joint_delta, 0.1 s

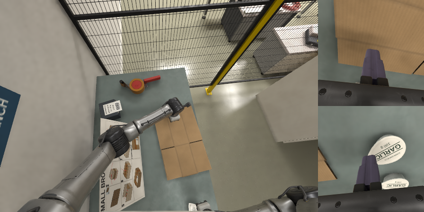R joints 9 51 -113 128 -9 -77 1, -26 -210 959, 0 0 -100, -97 -26 0, 0. L joints 37 -4 -68 62 33 -82 -17, 457 -80 960, 0 0 -100, -97 -26 0, 0. Torso joints 635. Base. Head 0 69. Camera 216 0 1758, 36 0 -93, 0 -100 0

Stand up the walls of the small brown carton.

R499500499500499500501501 L499500500501500500501500 B550506489
